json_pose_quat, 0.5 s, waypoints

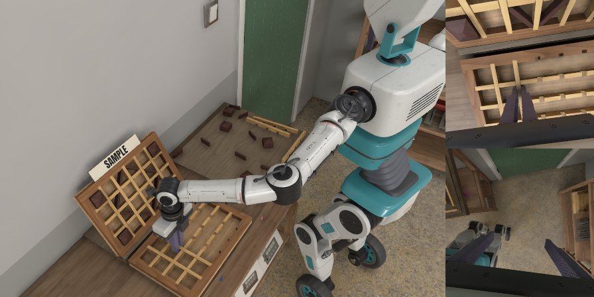R 297 -327 317, 0 0 -100, 0 -100 0, 128. L 190 759 27, 0 0 -100, 32 -95 0, 9. Base. Camera -425 1073 1070, 57 -46 -68, -63 -78 0
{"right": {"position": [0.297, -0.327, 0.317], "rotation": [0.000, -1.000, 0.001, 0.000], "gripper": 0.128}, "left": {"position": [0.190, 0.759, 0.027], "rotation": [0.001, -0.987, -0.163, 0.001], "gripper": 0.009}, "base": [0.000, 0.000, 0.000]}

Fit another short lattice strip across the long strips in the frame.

{"right": {"position": [0.297, -0.326, 0.317]}, "left": {"rotation": [0.000, -0.987, -0.163, 0.001], "gripper": 0.020}}
